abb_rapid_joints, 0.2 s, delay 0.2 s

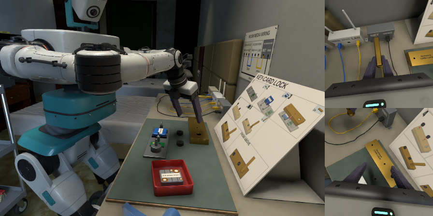R joints 89 12 -87 95 -100 66 19, 468 121 85, 21 44 -88, 91 -42 0, 92. L joints 108 92 -104 135 -118 75 61, 435 401 104, 55 14 -82, 26 -97 0, 21. Torso joints 238. Base. Camera 609 -606 344, -32 90 -30, 94 35 4
T_ROB_R: MoveAbsJ [88.8,12.0,-86.9,94.7,-100.3,65.6,19.4], vmax, fine, tool0;
T_ROB_R: g_MoveTo 92.2;
T_ROB_L: MoveAbsJ [107.9,92.2,-104.2,134.6,-117.6,74.8,60.8], vmax, fine, tool0;
T_ROB_L: g_MoveTo 21.4;
Set_torso [237.8];
Set_base [0.0,0.0,0.0];

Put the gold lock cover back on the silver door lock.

T_ROB_R: MoveAbsJ [84.8,12.1,-83.2,85.5,-90.1,63.2,-10.1], vmax, fine, tool0;
T_ROB_L: MoveAbsJ [108.0,92.3,-104.2,134.7,-117.7,74.8,60.8], vmax, fine, tool0;
T_ROB_L: g_MoveTo 11.5;
Set_base [-0.1,0.0,0.0];
